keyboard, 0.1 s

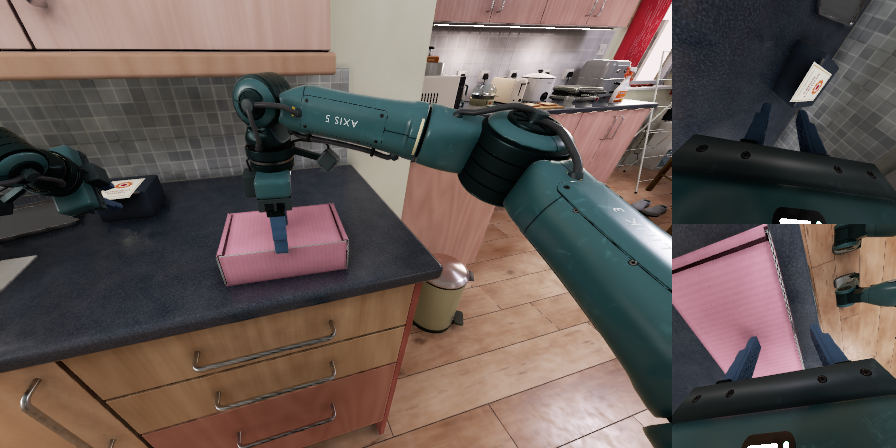R -95 258 369, -1 100 0, 17 1 -99, 70. L -471 247 482, -19 65 74, -41 -73 54, 36. Base. Camera 356, 0 55 84, 100 0 0

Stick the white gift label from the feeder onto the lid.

R> d3 r8 w3 e4 x40 L> a12 w9 k1 e2 j3
